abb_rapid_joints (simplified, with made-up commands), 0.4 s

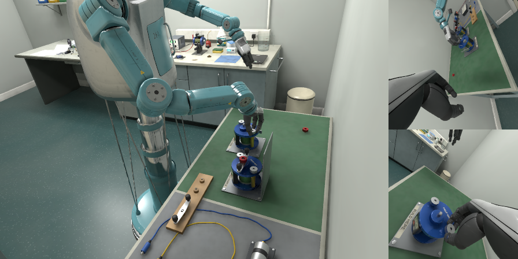R joints 34 29 -50 77 60 -50 -30, 479 -139 98, 0 -1 -100, 56 83 -1, 15, tips 14 32 123, 24 63 125, 6 62 124. L joints 44 67 -64 105 73 -35 -39, 459 297 210, 31 14 -94, -42 91 0, 11, tips 16 -28 124, 16 -65 125, 6 -43 74. Torso joints 490. Base. Camera 459 -999 656, -20 82 -53, 98 18 -9
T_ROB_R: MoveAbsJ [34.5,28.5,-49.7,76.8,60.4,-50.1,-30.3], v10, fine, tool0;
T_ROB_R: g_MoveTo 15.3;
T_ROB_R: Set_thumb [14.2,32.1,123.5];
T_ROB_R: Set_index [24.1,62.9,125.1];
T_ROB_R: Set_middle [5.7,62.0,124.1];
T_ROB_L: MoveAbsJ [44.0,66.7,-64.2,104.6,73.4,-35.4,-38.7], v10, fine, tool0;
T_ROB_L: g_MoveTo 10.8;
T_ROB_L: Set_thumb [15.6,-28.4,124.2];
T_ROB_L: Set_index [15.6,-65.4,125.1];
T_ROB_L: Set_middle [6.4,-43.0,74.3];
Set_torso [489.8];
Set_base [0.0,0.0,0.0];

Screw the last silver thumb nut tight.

T_ROB_R: MoveAbsJ [19.5,18.0,-36.4,89.7,7.8,-60.6,28.7], v150, fine, tool0;
T_ROB_R: g_MoveTo 0.5;
T_ROB_R: Set_thumb [16.8,46.0,119.0];
T_ROB_R: Set_index [22.7,55.2,122.9];
T_ROB_R: Set_middle [5.6,58.0,122.2];
T_ROB_L: MoveAbsJ [44.1,66.7,-64.2,104.4,73.5,-35.5,-38.9], v10, fine, tool0;
T_ROB_L: Set_thumb [15.5,-27.9,124.2];
T_ROB_L: Set_index [15.3,-64.6,125.1];
T_ROB_L: Set_middle [6.3,-42.9,73.7];
Set_base [0.0,0.1,0.0];
